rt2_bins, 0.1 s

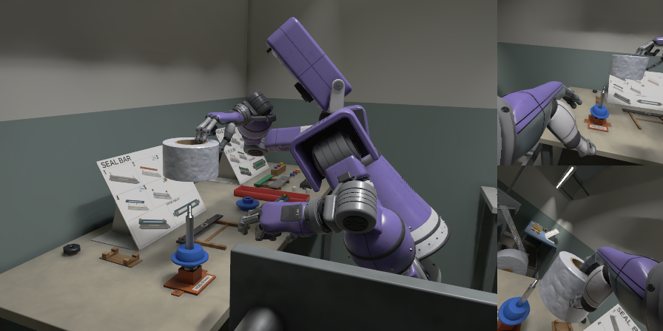R 422 143 334, 32 42 -85, 50 69 53, 39, tips 15 18 124, 23 72 125, 6 71 125, -10 43 56. L 200 403 214, 37 -59 -72, -93 -28 -24, 81, tips 15 1 124, 24 -95 126, 6 -95 125, -10 -40 66. Base. Camera 58 1175 533, 23 -95 -22, -97 -24 2

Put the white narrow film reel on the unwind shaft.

0 124 144 124 128 128 134 192 128 128 128 128 128 128 128 128 128 128 128 128 128 128 128 128 128 128 41 128 128 128 128 128 128 128 128 128 128 128 128 128 128 128
